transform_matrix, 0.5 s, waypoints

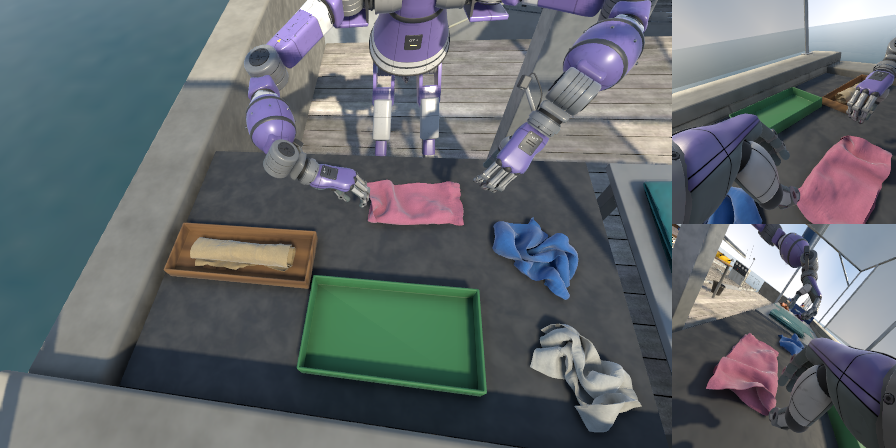R 572 -167 889, 4 33 -94, 9 94 33, 31, tips 15 24 124, 21 70 125, 4 70 125, -13 71 122. L 568 140 981, -17 -38 -91, -91 42 0, 39, tips 15 -20 125, 21 -74 126, 4 -74 126, -13 -74 122. Base. Camera 1119 -97 1647, -52 -13 -85, -7 99 -11
right matrix: -0.995 0.095 0.036 0.572 0.101 0.939 0.330 -0.167 -0.003 0.332 -0.943 0.889; gripper: 0.031; thumb: 0.015 0.024 0.124; index: 0.021 0.070 0.125; middle: 0.004 0.070 0.125; ring: -0.013 0.071 0.122
left matrix: -0.379 -0.909 -0.173 0.568 -0.825 0.417 -0.381 0.140 0.419 -0.001 -0.908 0.981; gripper: 0.039; thumb: 0.015 -0.020 0.125; index: 0.021 -0.074 0.126; middle: 0.004 -0.074 0.126; ring: -0.013 -0.074 0.122
base: 0.000 0.000 0.000

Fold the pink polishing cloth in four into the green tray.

right matrix: -0.999 0.034 0.014 0.574 0.037 0.975 0.219 -0.134 -0.006 0.219 -0.976 0.867
left matrix: -0.380 -0.909 -0.173 0.568 -0.825 0.417 -0.381 0.140 0.419 -0.002 -0.908 0.981; thumb: 0.015 -0.021 0.125; ring: -0.013 -0.073 0.122
